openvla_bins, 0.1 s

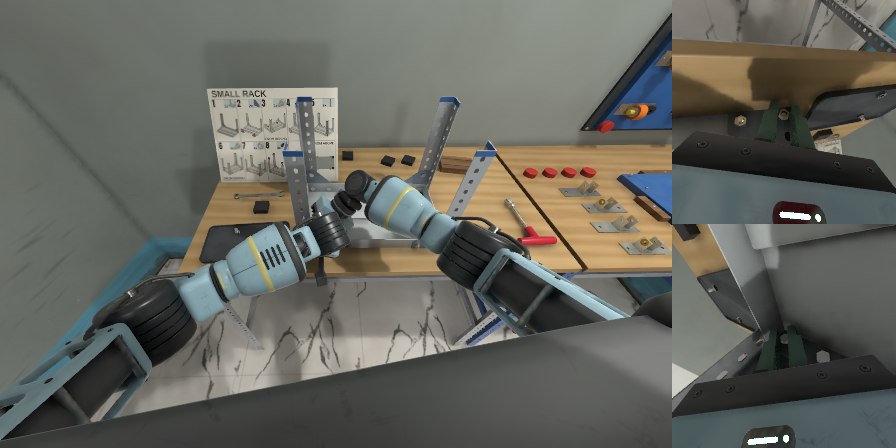R -75 40 700, -68 63 36, 71 46 53, 12. L -78 69 677, -30 24 92, -94 -22 -25, 17. Base. Head -10 49. Camera 576, 0 -66 -75

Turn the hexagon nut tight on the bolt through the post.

128 128 128 128 128 128 0 127 128 128 128 159 101 40 128 128 128 128 128
